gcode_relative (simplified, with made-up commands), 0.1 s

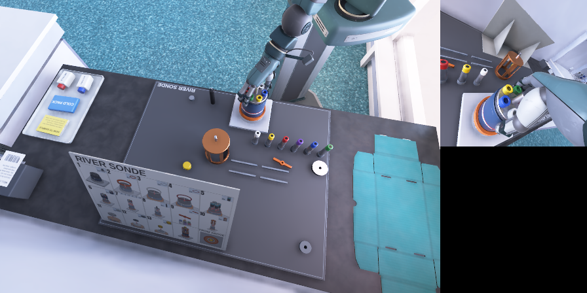R 240 -400 138, 2 -1 -100, 35 -94 1, 80, tips 15 2 124, 25 97 126, 7 96 125. Base. Camera 621 -610 732, -35 7 -93, 25 97 -2

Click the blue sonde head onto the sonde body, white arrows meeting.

G91 G1 X-0.2 Y0.1 Z3.7 A0.0 B0.0 C0.0 S96.0
M100 (thumb) -0.1 -8.0 -1.1
M100 (index) -0.5 2.3 -0.6
M100 (middle) 0.0 5.0 0.0
